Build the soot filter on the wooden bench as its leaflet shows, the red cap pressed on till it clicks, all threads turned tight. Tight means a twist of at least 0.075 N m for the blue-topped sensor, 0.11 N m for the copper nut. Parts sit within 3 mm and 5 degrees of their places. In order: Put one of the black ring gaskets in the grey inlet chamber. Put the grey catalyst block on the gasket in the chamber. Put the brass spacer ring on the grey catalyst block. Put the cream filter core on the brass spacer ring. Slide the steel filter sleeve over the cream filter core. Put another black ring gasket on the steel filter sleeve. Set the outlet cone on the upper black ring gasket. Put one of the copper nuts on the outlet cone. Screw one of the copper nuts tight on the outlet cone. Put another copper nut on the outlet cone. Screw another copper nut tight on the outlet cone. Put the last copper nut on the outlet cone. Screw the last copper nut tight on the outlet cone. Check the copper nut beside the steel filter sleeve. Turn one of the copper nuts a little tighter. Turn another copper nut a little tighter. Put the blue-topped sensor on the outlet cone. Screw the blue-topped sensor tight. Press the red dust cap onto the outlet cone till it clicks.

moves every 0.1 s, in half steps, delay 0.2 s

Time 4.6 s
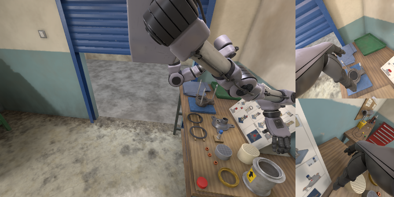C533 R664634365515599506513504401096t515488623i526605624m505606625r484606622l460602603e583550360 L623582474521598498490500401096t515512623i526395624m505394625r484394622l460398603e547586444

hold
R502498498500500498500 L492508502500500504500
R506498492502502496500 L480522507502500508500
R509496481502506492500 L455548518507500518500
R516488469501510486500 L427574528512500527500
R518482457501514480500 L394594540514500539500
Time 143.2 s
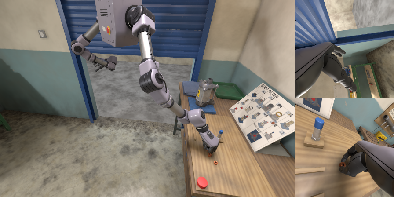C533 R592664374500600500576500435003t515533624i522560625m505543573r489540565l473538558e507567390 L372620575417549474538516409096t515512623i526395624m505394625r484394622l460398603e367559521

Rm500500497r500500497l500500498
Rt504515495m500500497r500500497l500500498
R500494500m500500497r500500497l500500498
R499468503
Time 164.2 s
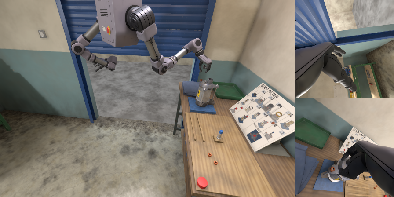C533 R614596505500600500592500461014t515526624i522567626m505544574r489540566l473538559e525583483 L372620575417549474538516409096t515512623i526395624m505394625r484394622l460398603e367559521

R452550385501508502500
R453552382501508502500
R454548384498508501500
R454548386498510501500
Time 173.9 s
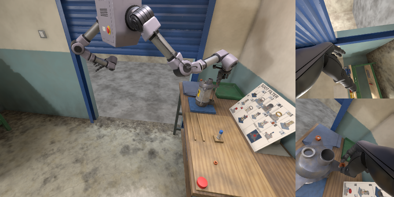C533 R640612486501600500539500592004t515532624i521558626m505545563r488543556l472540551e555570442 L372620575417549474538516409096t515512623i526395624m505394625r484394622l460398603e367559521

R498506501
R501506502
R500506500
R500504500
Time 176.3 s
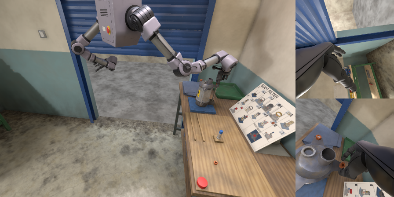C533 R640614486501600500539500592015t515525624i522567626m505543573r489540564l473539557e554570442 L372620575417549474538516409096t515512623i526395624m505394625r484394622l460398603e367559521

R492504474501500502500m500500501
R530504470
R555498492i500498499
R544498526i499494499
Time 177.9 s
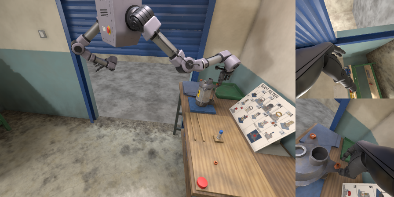C533 R643614489500600501538499592016t514524625i522566625m505543574r489540566l473538559e559566447 L372620575417549474538516409096t515512623i526395624m505394625r484394622l460398603e367559521

R498502451t503506499
R543498449t500502500
R557498485
R544498526t500499500i500494499
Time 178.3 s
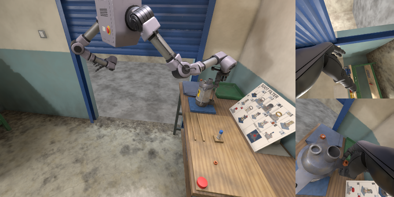C533 R638615483500600501538499593015t515526624i522570626m505543574r489540566l473538559e553571439 L372620575417549474538516409096t515512623i526395624m505394625r484394622l460398603e367559521

R499500552
R456500552i500499500
R444502514
R459504472t505504500
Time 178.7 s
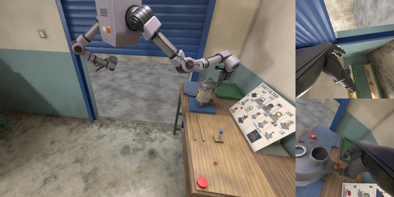C533 R641614489500600500538500592018t511522625i522567625m505543574r489540566l473538559e556569446 L372620575417549474538516409096t515512623i526395624m505394625r484394622l460398603e367559521

R498502451t503506499
R543500449t500502500
R556498486
R541498525
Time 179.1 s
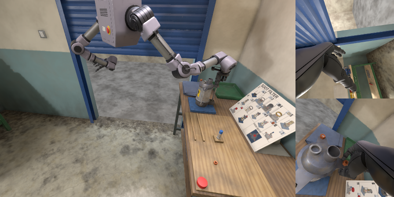C533 R638615483500600501538499593015t516526624i522570626m505543574r489540566l473538559e553571439 L372620575417549474538516409096t515512623i526395624m505394625r484394622l460398603e367559521

R502498552
R457500551
R446502513
R457504473
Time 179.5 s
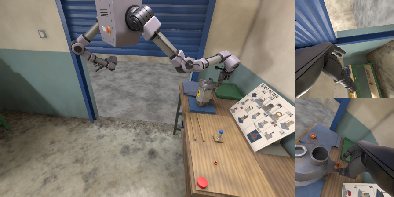C533 R643614489500600501538499592015t513525625i522567626m505543574r489540566l473538559e558566447 L372620575417549474538516409096t515512623i526395624m505394625r484394622l460398603e367559521

R496502452t504505499
R543500449t501501500
R556498483
R541498525
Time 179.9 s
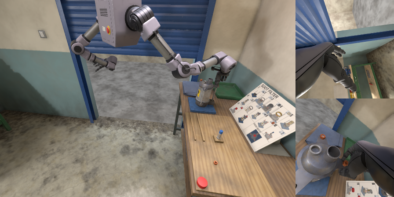C533 R639615483500600501538499593017t515526624i523572626m505543574r489540566l473538559e555569440 L371620575417549474538516409096t515512623i526395624m505394625r484394622l460398603e367559521

R499500552
R459502553
R446502513
R457504473
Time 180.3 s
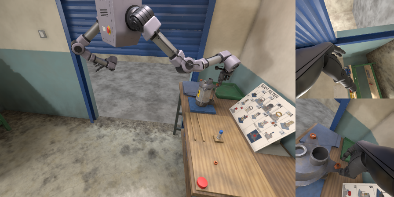C533 R642615489500600500538500592018t511522625i522567626m505543574r489540566l473538559e556568446 L372620575417549474538516409096t515512623i526395624m505394625r484394622l460398603e367559521

R495502450t504506499
R543498449t501502499
R556498486
R542498527t499499500
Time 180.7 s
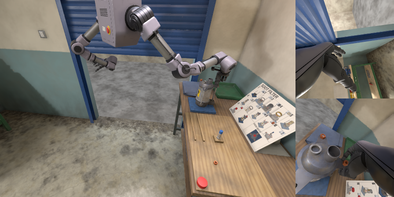C533 R639615483500600501538499593016t516527624i523573626m505543574r489540566l473538559e555569440 L371620575417549474538516409096t515512623i526395624m505394625r484394622l460398603e367559521

R500500553i500496499
R457500551i500499500
R444502514
R456504472t505504500i500501500
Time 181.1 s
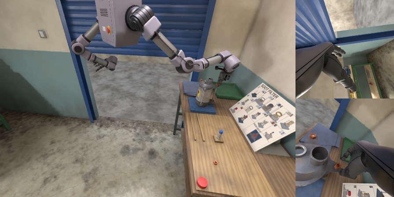C533 R642615489500600500538500592017t510522624i522566625m505543574r489540566l473538559e556568446 L372620575417549474538516409096t515512623i526395624m505394625r484394622l460398603e367559521

R496502452t504505500
R543500449
R556498486t500500499
R542498527t499500500i499494500
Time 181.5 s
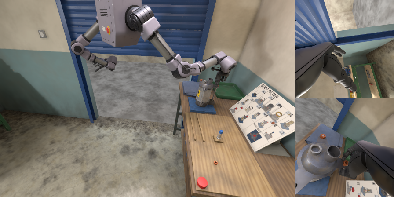C533 R638615483500600501538499593015t515526625i523570626m505543574r489540566l473538559e552571439 L372620575417549474538516409096t515512623i526395624m505394625r484394622l460398603e367559521

R501500550i500496500
R459502553i500499500
R444502514
R457502473t505503500
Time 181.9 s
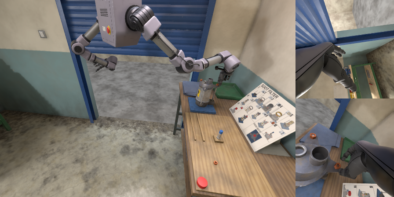C533 R643615489500600501538499592015t513525625i522567626m505543574r489540566l473538559e558566447 L372620575417549474538516409096t515512623i526395624m505394625r484394622l460398603e367559521

R498502451t505505499
R544500448t501501500
R556498483
R541498525
